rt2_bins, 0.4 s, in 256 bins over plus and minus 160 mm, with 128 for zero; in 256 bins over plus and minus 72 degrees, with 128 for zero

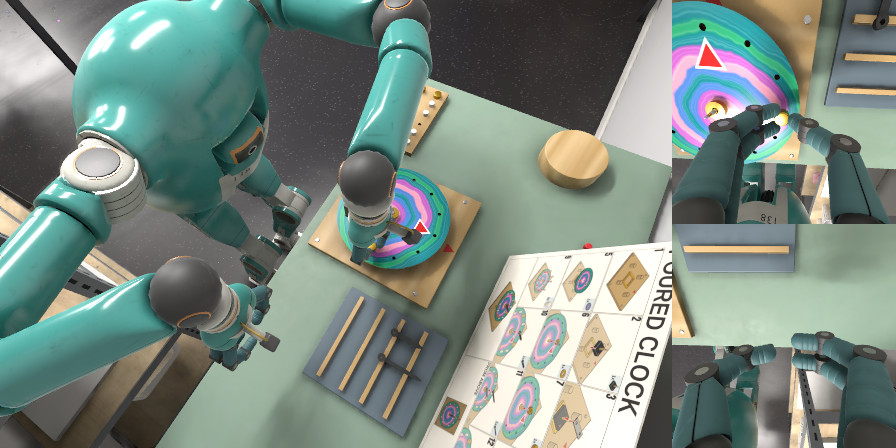R 383 -320 971, 1 1 -100, 0 -100 -1, 15, tips 0 -16 129, 12 15 130, -12 16 130. L 482 -95 928, 0 1 -100, -7 -100 -1, 7, tips 0 13 145, 12 -12 147, -12 -11 147. Base. Camera 605 -329 1594, -27 33 -90, 88 46 -10

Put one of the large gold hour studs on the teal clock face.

0 128 128 128 128 128 128 225 128 128 128 128 128 128 128 128 128 128 125 126 128 128 127 255 128 128 128 128 128 128 128 128 128 128 128 128
